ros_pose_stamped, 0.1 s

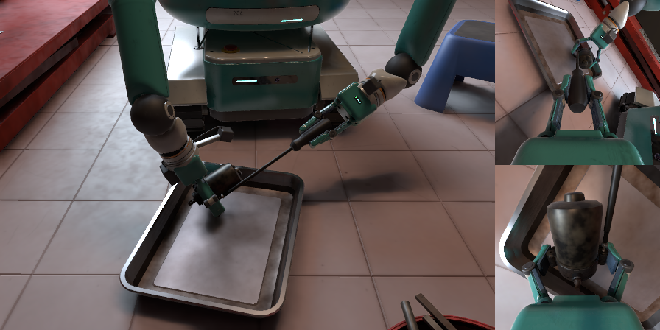R 550 -145 30, -13 37 -92, 94 33 0, 85. L 511 66 148, 31 -85 -42, -66 -51 55, 22. Camera 1184 -122 566, -81 7 -58, 9 100 0
right_pose: {position: {x: 0.5496, y: -0.1454, z: 0.0304}, orientation: {x: -0.566, y: -0.800, z: -0.116, w: 0.162}}
right_gripper: {position: 0.0851}
left_pose: {position: {x: 0.5109, y: 0.0655, z: 0.1475}, orientation: {x: 0.809, y: -0.238, z: 0.320, w: 0.432}}
left_gripper: {position: 0.0223}

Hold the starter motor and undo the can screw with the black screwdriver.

right_pose: {position: {x: 0.5487, y: -0.1437, z: 0.0327}, orientation: {x: -0.563, y: -0.802, z: -0.117, w: 0.164}}
right_gripper: {position: 0.0755}
left_pose: {position: {x: 0.5110, y: 0.0645, z: 0.1470}, orientation: {x: 0.843, y: -0.038, z: 0.204, w: 0.496}}
left_gripper: {position: 0.0004}
